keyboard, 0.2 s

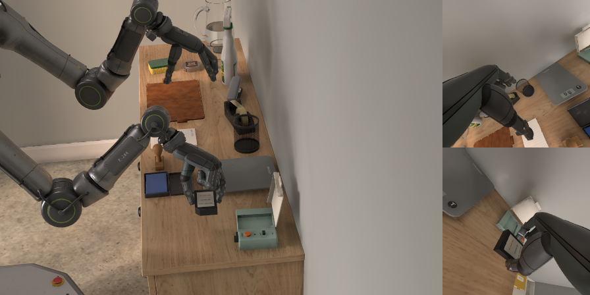R -92 1143 1583, 2 94 -34, 100 0 5, 33, tips 18 21 148, 18 91 149, 8 53 75, -12 51 67, -26 49 61. L -134 973 1955, 0 100 0, -99 0 -10, 114, tips 18 13 147, 25 -124 148, 5 -124 149, -15 -125 145, -33 -123 122. Camera 1244, -2 53 85, 100 4 0

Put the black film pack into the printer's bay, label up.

R> d13 r3 s1 q12 x15
